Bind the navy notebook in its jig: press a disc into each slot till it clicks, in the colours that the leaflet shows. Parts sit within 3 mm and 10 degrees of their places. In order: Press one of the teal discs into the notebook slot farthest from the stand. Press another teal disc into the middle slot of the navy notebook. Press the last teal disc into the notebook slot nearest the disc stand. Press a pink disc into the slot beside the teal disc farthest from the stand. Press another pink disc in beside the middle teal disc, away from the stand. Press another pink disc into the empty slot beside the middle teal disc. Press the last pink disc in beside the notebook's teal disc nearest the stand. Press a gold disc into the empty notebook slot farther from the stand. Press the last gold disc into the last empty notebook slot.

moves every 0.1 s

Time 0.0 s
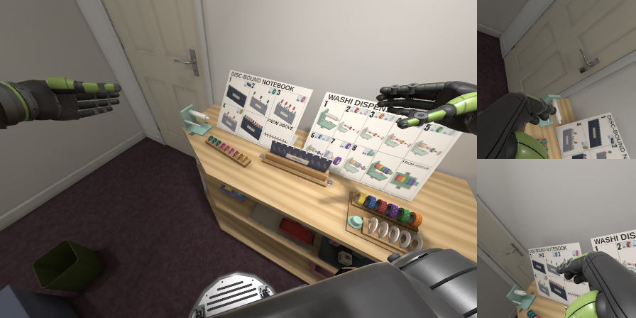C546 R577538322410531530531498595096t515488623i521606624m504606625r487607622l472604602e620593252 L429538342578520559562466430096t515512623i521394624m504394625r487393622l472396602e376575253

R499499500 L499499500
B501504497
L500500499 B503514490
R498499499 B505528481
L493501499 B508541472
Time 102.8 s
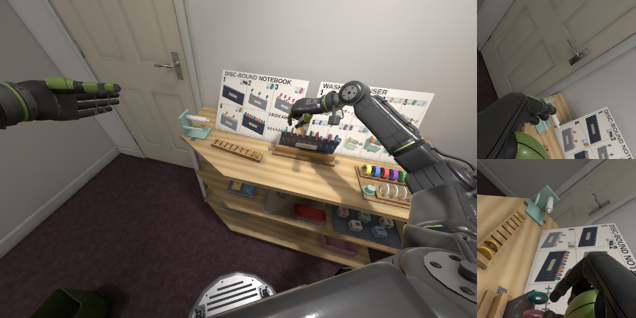C546 R557594388495595530413481545003t514534624i516560626m506544571r490541564l478540557e610572298 L429539342578520559562466430096t515512623i521394624m504394625r487393622l472396602e376575252

R453497484506503495500m500500502l500500502
R451508483506503494500m500500502
R455522485506503495500
R462534487505502497500m500500502
R468541488504502497500l501499501
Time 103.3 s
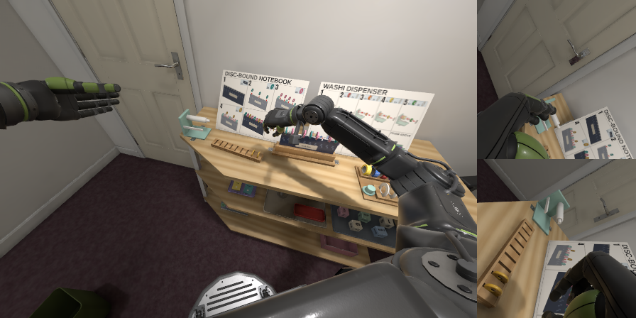C546 R533602381505591540414484548005t515533624i516561626m506544573r490540566l478540559e606577301 L429539342578520559562466430096t515512623i521394624m504394625r487393622l472396602e376575252

R473542490503502497500
R481536493503501498500
R489528495
R495515497
hold
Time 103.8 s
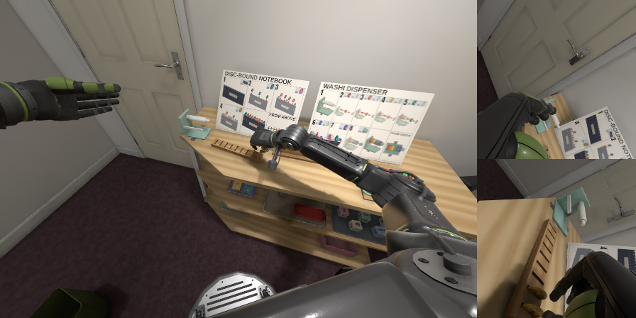C546 R524619378509590544414485549005t515533624i516561626m506544574r490540566l479539560e601587301 L429539342578520559562466430096t515512623i521394624m504394625r487393622l472396602e376575252

hold
hold
hold
hold
hold
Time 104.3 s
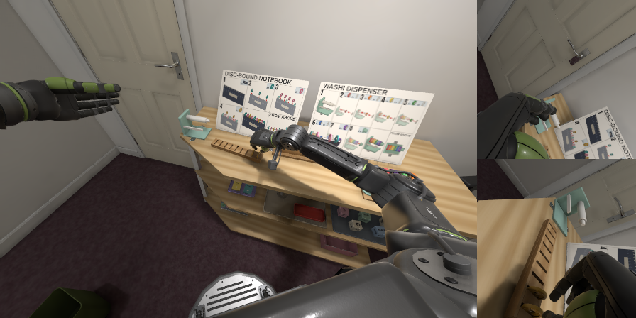C546 R524619378509589544414485549005t515533624i516561626m506544574r490540566l479539560e601587301 L429539342578520559562466430096t515512623i521394624m504394625r487393622l472396602e376575252

hold
R502505500
R502511501
R502514500
R501513499t499504500i500494500
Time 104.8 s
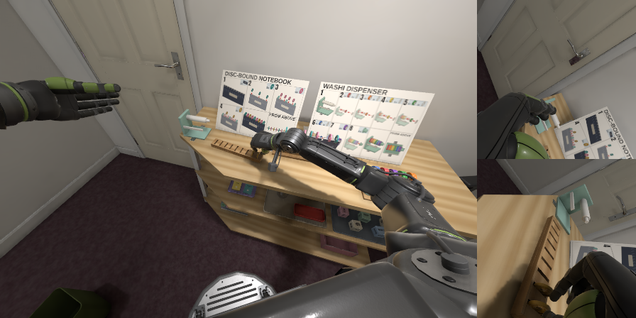C546 R525624378509590544414485549005t515533624i516561626m506544574r490540566l479539560e601588300 L429539342578520559562466430096t515512623i521394624m504394625r487393622l472396602e376575252

R499507499
R499502499t500504500i501493500
R499499500t500504500i501493499
R499499500t501504500
Rt501503499i501495498
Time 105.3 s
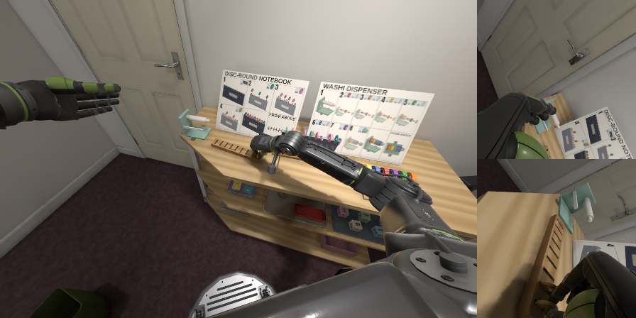C546 R524626379509589544414485549000t515537625i516554626m506544574r490540566l479539560e600589300 L429539342578520559562466430096t515512623i521394624m504394625r487393622l472396602e376575252

Rt502513495i503486495m500500498r500500498l500501498
Rt502522491i504478490m500500497r500500497l500500497
Rt503525489i504475488
Ri504475487m500500497r500500497l501500497
Rm500500497r500500497
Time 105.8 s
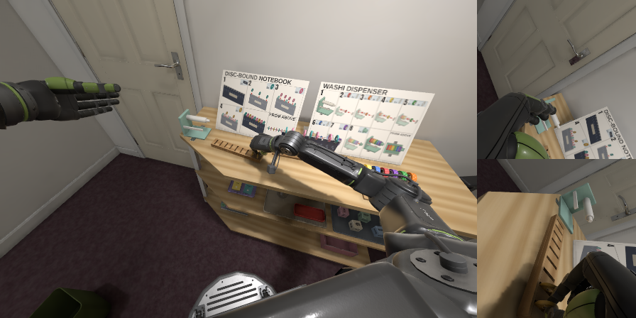C546 R524626379509589544414485549000t514539624i517552626m507544571r490540563l479539556e600589300 L429539342578520559562466430096t515512623i521394624m504394625r487393622l472396602e376575252

R501495499m500500497l501501498
R501487499i505475488m500500497r500500497l500500498
R502476499
R504465499m500500497r500501497l500500498
R511460500
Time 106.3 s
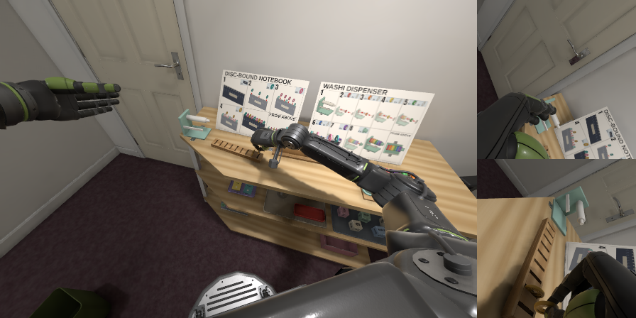C546 R525616379509589544414484549000t514539624i516552626m507544567r491540559l479539553e601585301 L429539342578520559562466430096t515512623i521394624m504394625r487393622l472396602e376575252

R522459500498498500500m500500497l500501498
R530461500497497501500m500500497r499501498
R535463501497498501500
R538467501497498501500
R541472501497497501500t505524489m500501499r500502499l500501499
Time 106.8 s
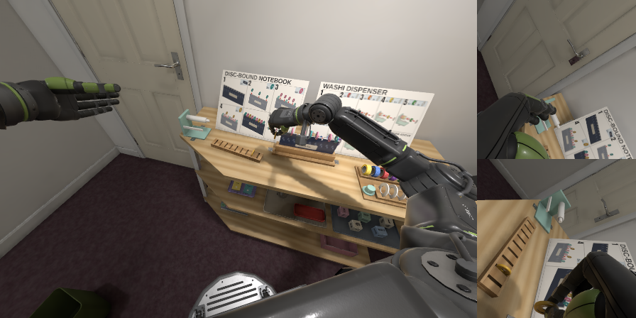C546 R541596379506591540413485547000t514539624i516552626m507544563r490542556l479540551e610573298 L429539342578520559562466430096t515512623i521394624m504394625r487393622l472396602e376575252

R545480501496497501500
R547488501496497501500
R549494501496496501500
R550497501496496501500
R549498502496497501500
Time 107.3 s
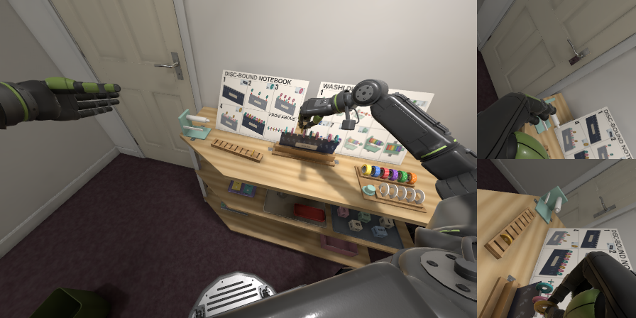C546 R567590380502594534410487542000t514539624i516552626m507545562r490543556l478541550e618567290 L429539342578520559562466430096t515512623i521394624m504394625r487393622l472396602e376575252

R549499502496497501500e505492495
R545501501496497501500
R539504500497497500500
R526510500498498500500
R512515500
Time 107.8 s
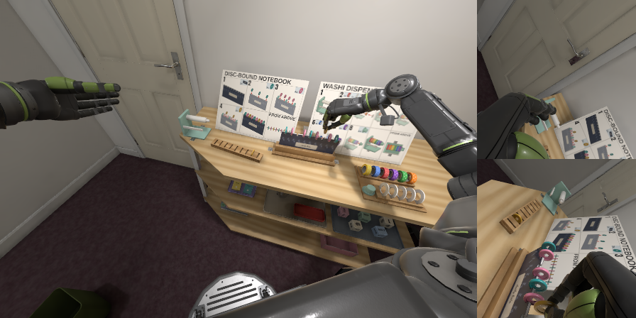C546 R589593380498596528408487538000t514539624i516552626m507545562r490543556l478541550e619565288 L429538342578520559562466430096t515512623i521394624m504394625r487393622l472396602e376575252

R503513499
R500506499
hold
hold
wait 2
R498498498
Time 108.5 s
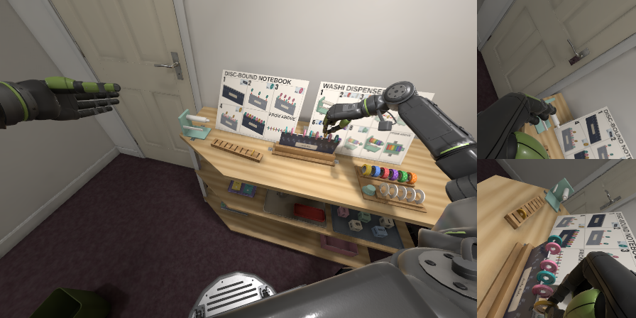C546 R590597380498596528408488538000t514539624i516552626m507545562r490543556l478541550e619566288 L429538342578520559562466430096t515512623i521394624m504394625r487393622l472396602e376575252

hold
hold
R499499499
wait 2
R499500500499502501500
R499502500499504501500
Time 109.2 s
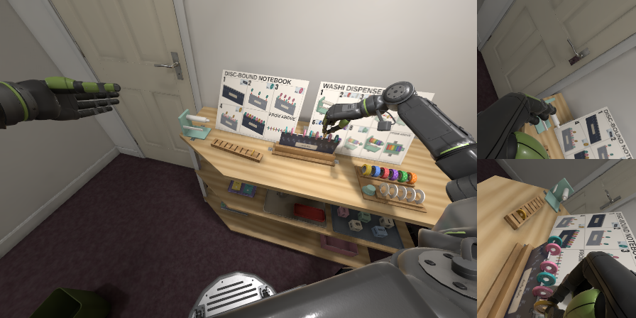C546 R590597380498596527409487539000t514539624i516552626m507545562r490543556l478541550e619566288 L429538342578520559562466430096t515512623i521394624m504394625r487393622l472396602e376575252

R499504500500503501500
R499506499
R499507499
R499507499
hold
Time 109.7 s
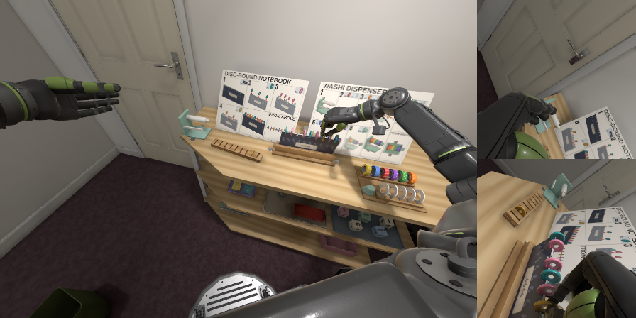C546 R589601381498596527410486541000t514539624i516552626m507545562r490543556l478541550e620567287 L429538342578520559562466430096t515512623i521394624m504394625r487393622l472396602e376575252

R500500499
hold
hold
hold
R501500498500500501500
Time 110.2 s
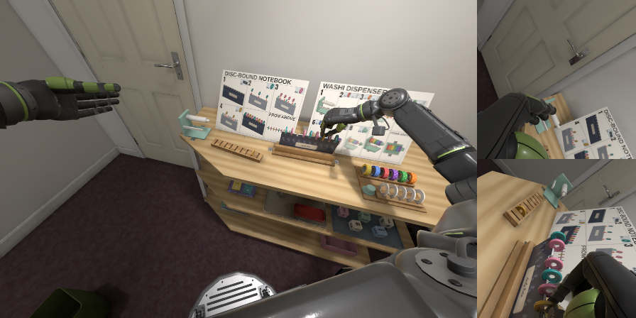C546 R589601381498596527410486541000t514539624i516552626m507545562r490543556l478541550e620567287 L429538342578520559562466430096t515512623i521394624m504394625r487393622l472396602e376575252

R501503498
R501508499t506524490
R500512500
R500515499
R500515499t504523490i505474487
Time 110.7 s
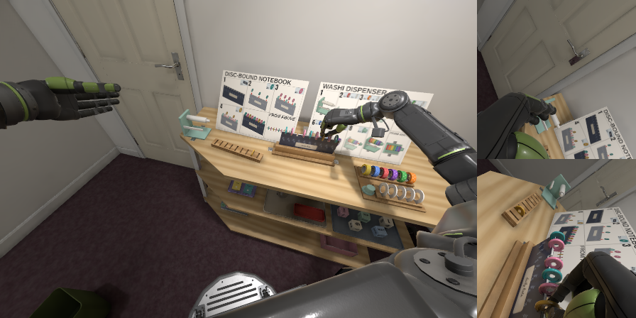C546 R590602381497596529410484541000t514540623i516553626m507545562r490543556l478541550e620567287 L429538342578520559562466430096t515512623i521394624m504394625r487393622l472396602e376575253

R500515500
hold
hold
R500508499
R500502499
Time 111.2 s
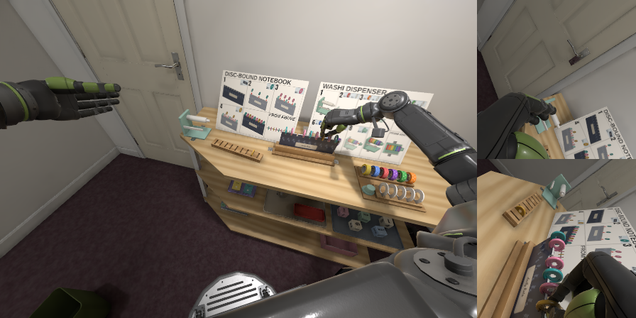C546 R590602381497596528410485541000t513540623i517553626m507545562r490543556l478541550e620567287 L429538342578520559562466430096t515512623i521394624m504394625r487393622l472396602e376575253

R500497500
R500492499
R500492499
hold
hold
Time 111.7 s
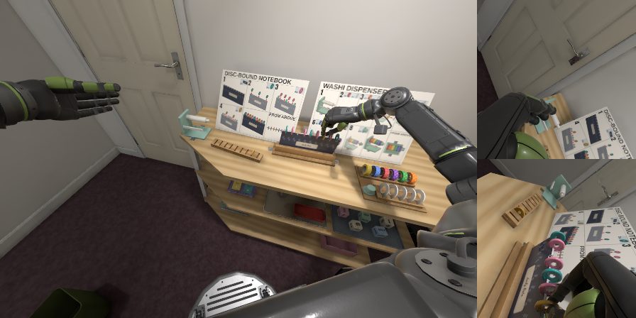C546 R590600380497596527410486541000t513540623i517553626m507545562r490543556l478541550e620566287 L429538342578520559562466430096t515512623i521394624m504394625r487393622l472396602e376575252

hold
hold
R499501499
R499503499t503518493i504480491
R499502498t501506498i501493498
Rt500499500i500501500
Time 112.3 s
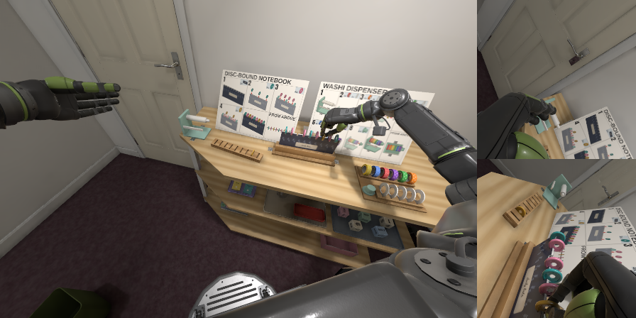C546 R590601380497596527410486541000t513539623i516553626m507545562r490543556l478541550e620567287 L429538342578520559562466430096t515512623i521394624m504394625r487393622l472396602e376575252

R499498499t500497500i500503500
Rt500496500i500503500
hold
Rt500498500i500502500
Rt500498500
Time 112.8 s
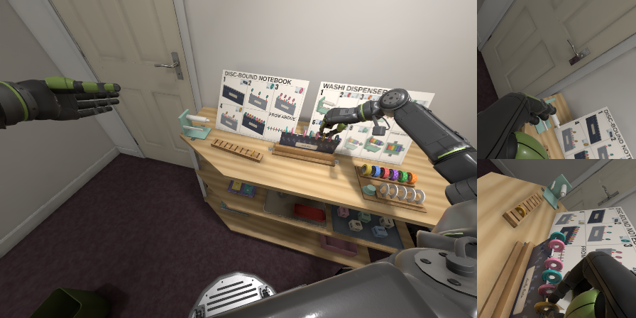C546 R589601381497596527410486541000t513536623i516557626m507545562r490543556l478541550e620567287 L429538342578520559562466430096t515512623i521394624m504394625r487393622l472396602e376575252

hold
R500499499
R499499499t501498500
Rt501497500
R500497499
R500486499
R496476499501500500500
R481477498502501499500t500501501i500503500m500500502r500499502l500499501
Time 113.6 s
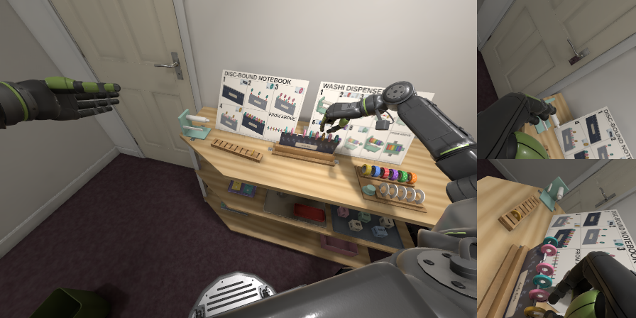C546 R588595381497596528410485542002t514534623i516557626m507545562r490543556l478541550e619566287 L429538342578520559562466430096t515512623i521394624m504394625r487393622l472396602e375575252

R465484498503502499500t500499501i499504500m500497504r500496504l500499503
R454492498503502499500t501499501m500500506r500499505l501498506
R449496499504502498500m500498506r500499503l500500504e495502507
R447499499504502498500m500500507r500500506l500499503
R447499498504502499500l500500502
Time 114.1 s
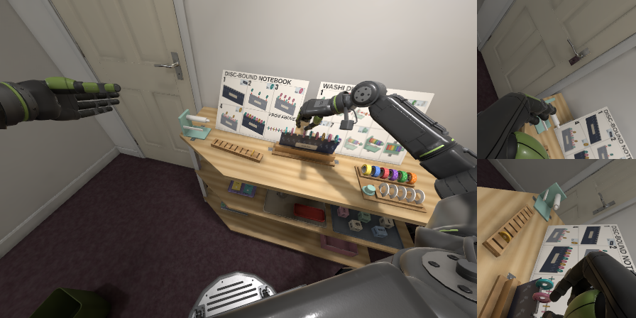C546 R562592381502594534411486544004t515533624i516561626m507543571r490541563l478540556e617567291 L429539342578520559562466430096t515512623i521394624m504394625r487393622l472396602e376575252

R448502498504503499500m499501503r500499505
R449506498504503498500m499501502r500500502l501500502
R451512499504502498500
R453519499504502499500m500500501l500500502
R457526499504502499500
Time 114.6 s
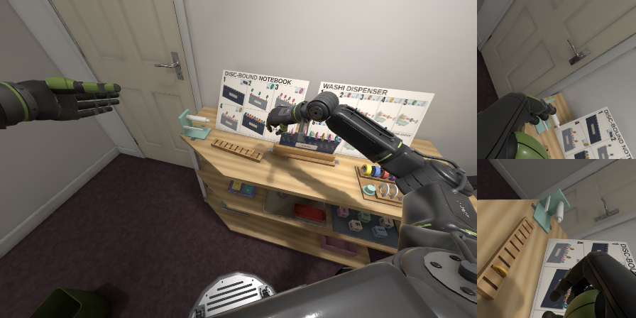C546 R535599381507591540413485547005t515533624i516561626m506544574r490540566l478539559e608574300 L429539342578520559562466430096t515512623i521394624m504394625r487393622l472396602e376575252

R460531498503502499500l500500501
R463533499503502499500
R467534499503502499500
R476530499503501499500
R486524499
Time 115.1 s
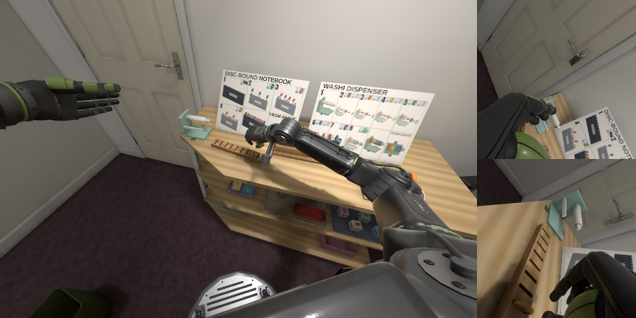C546 R518617381510589544414485549004t515533624i516561626m506544574r490540566l478539559e596586305 L429539342578520559562466430096t515512623i521394624m504394625r487393622l472396602e376575252

R495513499
hold
R501499499
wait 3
R502499500
hold
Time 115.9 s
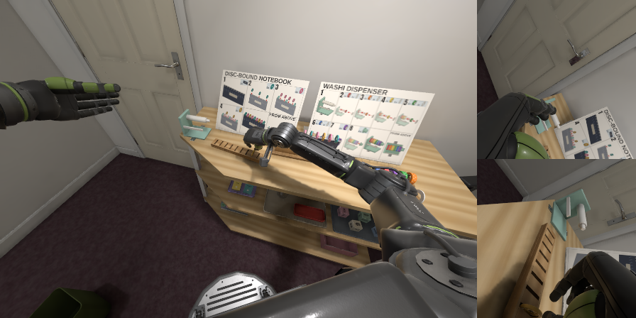C546 R518619382510589545414485549004t515533624i516561626m506544574r490540566l478539559e595588305 L429539342578520559562466430096t515512623i521394624m504394625r487393622l472396602e376575252

hold
R501499499
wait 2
R501505498
R503512498
R503514498
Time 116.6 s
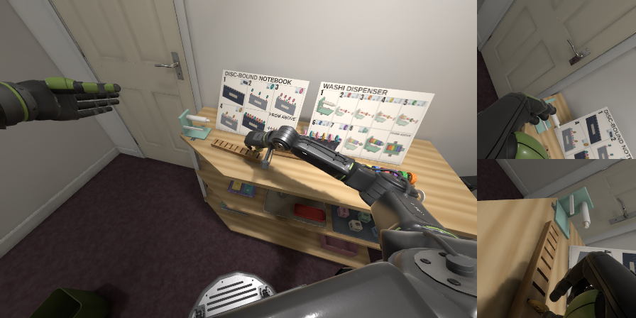C546 R519623381510589545414485549004t515533624i516561626m506544574r490540566l478539559e595589304 L429539342578520559562466430096t515512623i521394624m504394625r487393622l472396602e376575252

R501512499t500505500i501494500
R499507499
R498502500i501493500
Rt500504500i500493499
R499499500t500504500
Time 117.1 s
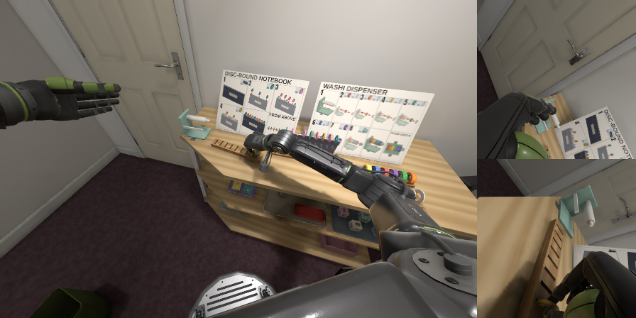C546 R518626381510589545414485549000t515537625i516554626m506544574r490540566l478539559e595590303 L429539342578520559562466430096t515512623i521394624m504394625r487393622l472396602e376575252

Rt501505498i501493497
Rt502515494i503485493m500500497r500500498l500500498
Rt503524489i505476488r500500497l501500497
Rt503525489i505476488m500500497
R501497499m500500497r500500497l501501498
